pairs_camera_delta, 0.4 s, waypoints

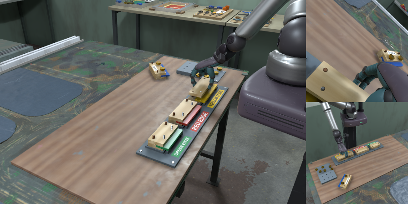R 216 -76 1233, -1 87 50, -90 -23 38, 51, tips 16 13 125, 23 79 125, 6 79 125, -10 43 56, -22 42 51. Base. Camera 602, 1 -87 -50

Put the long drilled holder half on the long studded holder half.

position x=+0 y=+9 z=+5 rotation rx=+0.0 ry=+0.0 rz=-0.1 grip=-14 thumb thumb_x=+0 thumb_y=+22 thumb_z=-4 index index_x=-1 index_y=-11 index_z=-2 middle middle_x=+0 middle_y=-10 middle_z=-2 ring ring_x=+0 ring_y=-1 ring_z=+0 little little_x=+1 little_y=-1 little_z=+0 | base forward=+0 left=+0 turn_left=+0.0
